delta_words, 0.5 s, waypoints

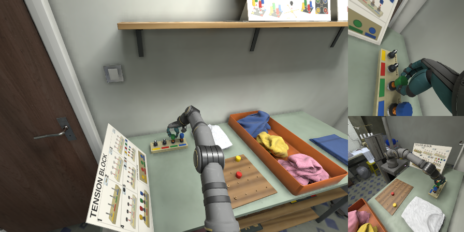R -5 590 666, 0 100 0, -88 0 47, 23, tips 13 21 104, 20 56 105, 5 57 105. Base. Camera 1482, 0 56 83, 100 0 0

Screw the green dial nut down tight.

R down 1 near 1 cw 40 close 17t501516496i499491498m500492497 B500500500
